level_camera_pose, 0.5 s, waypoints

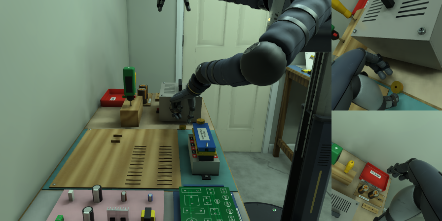R 35 -7 1182, 0 100 0, -100 0 6, 96, tips 15 -12 123, 21 106 124, 4 106 125, -13 107 122, -28 104 102. L 70 388 952, 0 100 0, 73 0 -68, 35, tips 15 -21 124, 24 -72 125, 6 -72 125, -10 -40 66, -22 -39 59. Base. Camera 430, 0 35 94, 100 -1 0
R509498546500600500400500506096t500500500i500500500m500500500r500500500l500500500 L517597488500600500573500432035t500500500i500500500m500500500r500500500l500500500 B500500500

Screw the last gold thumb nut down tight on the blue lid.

L517604488500600500573500431036t501500500m499500500r500500499
